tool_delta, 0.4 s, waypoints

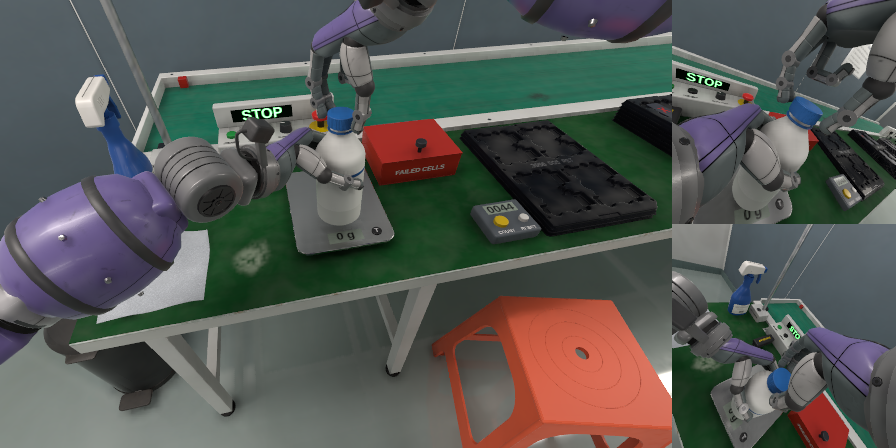R 7 204 389, 0 100 0, -67 0 74, 43, tips 15 18 125, 23 75 126, 6 76 125, -10 40 66. L 23 291 390, 87 47 10, 10 2 -99, 50, tips 16 -13 124, 22 -75 125, 5 -80 125, -13 -83 121. Camera 428, 0 73 69, 100 0 0

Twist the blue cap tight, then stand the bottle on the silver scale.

R500500500500500500490t500506500i500494500m500495500r500500500 L501500499500500500485t503461490i500523495m499513497r501507500
